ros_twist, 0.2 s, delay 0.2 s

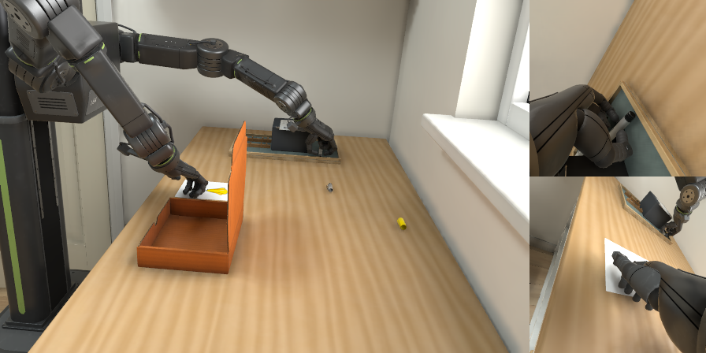R 389 -265 -1, 1 1 -100, 50 86 2, 0, tips 54 80 67, 19 67 89, 4 71 93, -11 66 89, -27 58 76. L 717 111 10, 1 28 -96, -100 -3 -1, 7, tips 15 -25 91, 15 -54 92, 6 -37 62, -8 -34 55, -19 -34 49. Base. Camera 626 -1259 443, -5 94 -35, 100 7 5

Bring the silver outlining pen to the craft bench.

right_twist: {linear: {x: 0.000, y: 0.000, z: 0.000}, angular: {x: 0.00, y: 0.00, z: 0.00}}
right_gripper: {position: 0.000}
right_thumb: {thumb_x: 0.000, thumb_y: 0.000, thumb_z: 0.000}
right_index: {index_x: 0.000, index_y: 0.000, index_z: 0.000}
right_middle: {middle_x: 0.000, middle_y: 0.000, middle_z: 0.000}
right_ring: {ring_x: 0.000, ring_y: 0.000, ring_z: 0.000}
right_little: {little_x: 0.000, little_y: 0.000, little_z: 0.000}
left_twist: {linear: {x: -0.003, y: 0.003, z: 0.001}, angular: {x: 0.00, y: 0.00, z: 0.00}}
left_gripper: {position: 0.007}
left_thumb: {thumb_x: 0.000, thumb_y: 0.000, thumb_z: 0.000}
left_index: {index_x: 0.000, index_y: 0.000, index_z: 0.000}
left_middle: {middle_x: 0.000, middle_y: 0.000, middle_z: 0.000}
left_ring: {ring_x: 0.000, ring_y: 0.000, ring_z: 0.000}
left_little: {little_x: 0.000, little_y: 0.000, little_z: 0.000}
cmd_vel: {linear: {x: 0.000, y: 0.000}, angular: {z: 0.00}}
